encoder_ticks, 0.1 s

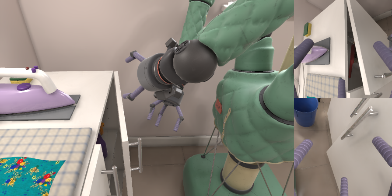R joints -17 6 74 85 131 23 -57, 451 126 730, 39 68 -62, 70 22 68, 102. L joints 16 -3 29 104 60 43 34, 530 164 942, 48 -70 -53, -87 -33 -36, 102. Torso joints 69. Camera 502 668 1223, -1 -83 -56, -100 2 -1
1855,2113,2886,3015,3540,2313,1405,102,2232,2018,2380,3234,2729,2535,2431,102,69

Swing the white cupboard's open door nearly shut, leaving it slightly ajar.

done
